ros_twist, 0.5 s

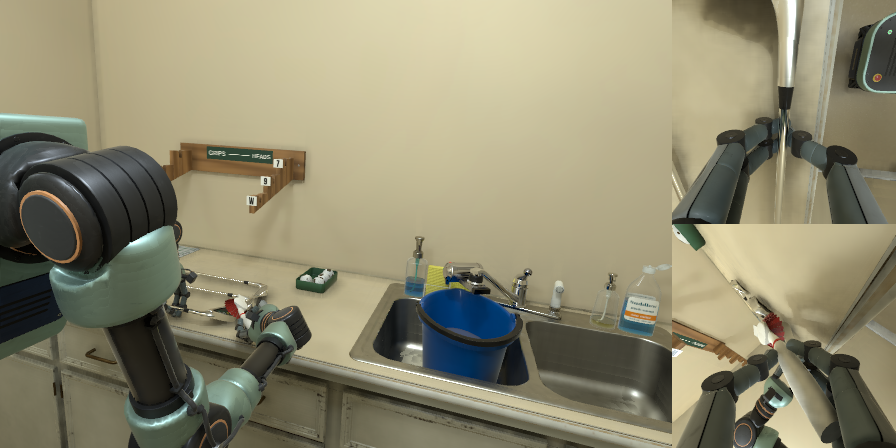R 608 -70 51, 57 76 -33, -63 14 -76, 6, tips 0 -14 144, 12 11 146, -12 9 146. L 624 164 19, 14 0 -99, -99 3 -14, 0, tips 0 3 142, 12 -1 143, -12 0 144. Base. Camera -201 -551 510, 93 30 -21, 32 -95 6

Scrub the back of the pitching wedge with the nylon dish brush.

right_twist: {linear: {x: -0.024, y: 0.027, z: 0.022}, angular: {x: 0.00, y: 0.00, z: 0.00}}
right_gripper: {position: 0.000}
right_thumb: {thumb_x: 0.000, thumb_y: 0.000, thumb_z: 0.000}
right_index: {index_x: 0.000, index_y: 0.000, index_z: 0.000}
right_middle: {middle_x: 0.000, middle_y: 0.000, middle_z: 0.000}
left_twist: {linear: {x: -0.001, y: 0.000, z: 0.000}, angular: {x: 0.00, y: 0.00, z: 0.00}}
left_gripper: {position: 0.000}
left_thumb: {thumb_x: 0.000, thumb_y: -0.010, thumb_z: -0.006}
left_index: {index_x: 0.000, index_y: 0.008, index_z: -0.004}
left_middle: {middle_x: 0.000, middle_y: 0.009, middle_z: -0.005}
cmd_vel: {linear: {x: 0.000, y: 0.000}, angular: {z: 0.000}}
